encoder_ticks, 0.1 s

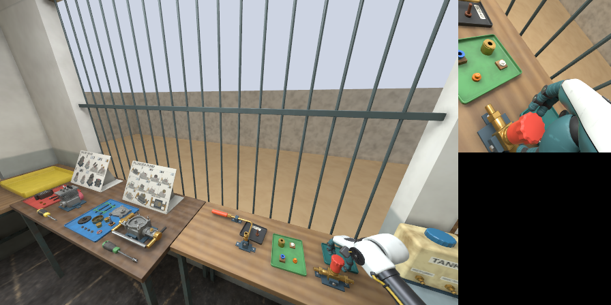R joints 6 49 98 46 -65 6, 476 -474 122, 0 -1 -100, 100 1 0, 50, tips 15 14 124, 24 79 125, 6 79 125, -10 41 66, -22 40 59. Torso joints 412. Base. Camera 87 -13 735, 94 -7 -35, -7 -100 0
2122,2610,3167,2568,1310,2121,50,15,14,124,24,79,125,6,79,125,-10,41,66,-22,40,59,412,0,0,2048

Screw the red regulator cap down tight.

2185,2643,3075,2810,1277,1768,50,15,14,124,24,80,126,6,79,126,-10,40,66,-22,39,60,412,0,0,2048
